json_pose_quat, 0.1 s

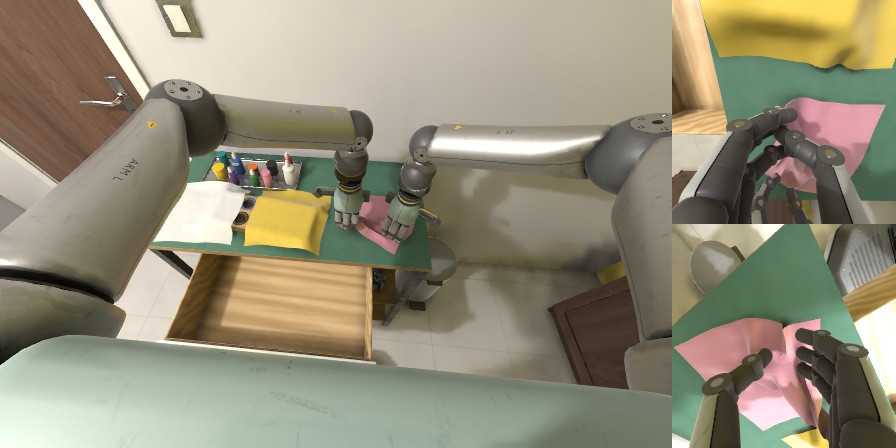R 551 -142 847, -1 0 -100, -86 50 1, 27, tips 0 -23 145, 23 22 147, 0 22 147, -23 22 147. L 557 9 871, -1 -1 -100, 100 -7 -1, 0, tips 0 -2 141, 23 5 141, 0 -16 149, -23 6 141. Base. Head 5 56. Camera 127 5 1490, 55 5 -83, 9 -100 0
{"right": {"position": [0.551, -0.142, 0.847], "rotation": [0.004, 0.498, -0.867, -0.004], "gripper": 0.027, "thumb": [0.000, -0.023, 0.145], "index": [0.023, 0.022, 0.147], "middle": [0.000, 0.022, 0.147], "ring": [-0.023, 0.022, 0.147]}, "left": {"position": [0.557, 0.009, 0.871], "rotation": [0.001, -0.732, -0.681, 0.006], "gripper": 0.000, "thumb": [0.000, -0.002, 0.141], "index": [0.023, 0.005, 0.141], "middle": [0.000, -0.016, 0.149], "ring": [-0.023, 0.006, 0.141]}, "base": [0.000, 0.000, 0.000], "head": [0.088, 0.977]}

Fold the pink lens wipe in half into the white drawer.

{"right": {"position": [0.551, -0.141, 0.839], "gripper": 0.047, "thumb": [0.000, -0.035, 0.145], "index": [0.023, 0.033, 0.147], "middle": [0.000, 0.033, 0.147], "ring": [-0.023, 0.033, 0.147]}, "left": {"position": [0.557, 0.009, 0.868], "thumb": [0.000, -0.016, 0.132], "middle": [0.000, 0.007, 0.140], "ring": [-0.023, 0.007, 0.141]}}
